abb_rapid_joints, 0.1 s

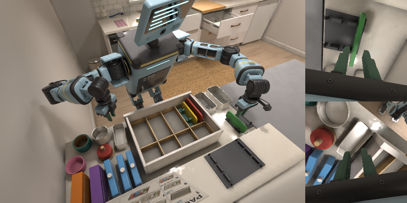R joints 133 91 -83 136 -72 107 -171, 296 -390 196, 0 0 -100, -62 79 0, 22. L joints 118 31 -91 65 92 -92 25, 631 250 112, 0 0 -100, -15 -99 0, 27. Torso joints 423. Base. Camera 825 -419 802, -60 32 -73, 52 85 -6
T_ROB_R: MoveAbsJ [132.6,91.4,-83.5,136.3,-72.3,106.8,-170.7], vmax, fine, tool0;
T_ROB_R: g_MoveTo 22.4;
T_ROB_L: MoveAbsJ [117.6,30.9,-90.7,64.8,91.9,-91.6,25.4], vmax, fine, tool0;
T_ROB_L: g_MoveTo 27.2;
Set_torso [423.3];
Set_base [0.0,0.0,0.0];

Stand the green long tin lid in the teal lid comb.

T_ROB_R: MoveAbsJ [132.6,91.4,-83.5,136.3,-72.4,106.8,-170.7], vmax, fine, tool0;
T_ROB_L: MoveAbsJ [117.1,30.9,-90.7,64.9,91.7,-91.1,25.5], vmax, fine, tool0;
